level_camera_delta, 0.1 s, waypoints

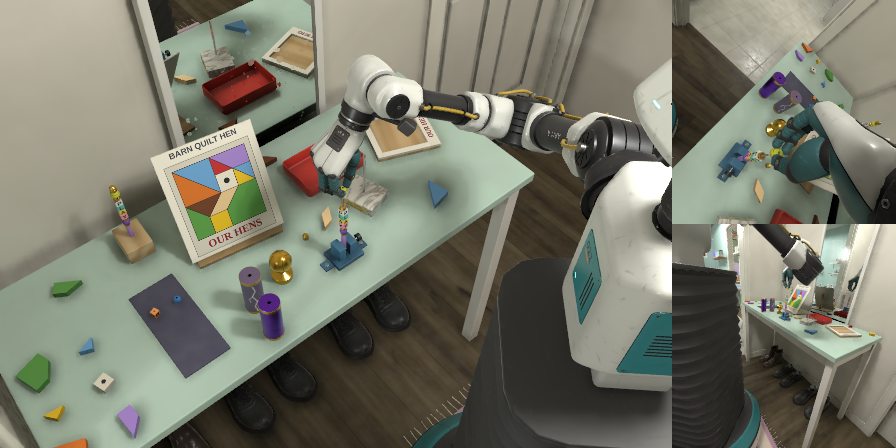R -5 991 877, 4 99 10, -71 10 -70, 5, tips 15 35 124, 24 56 125, 7 55 125, -10 43 56, -22 42 51. Base. Camera 2019, -1 78 62, 100 2 0

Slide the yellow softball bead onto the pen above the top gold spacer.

R500509500500500500495t500508498i499496499m499495498r500499501l501500500 B500500500
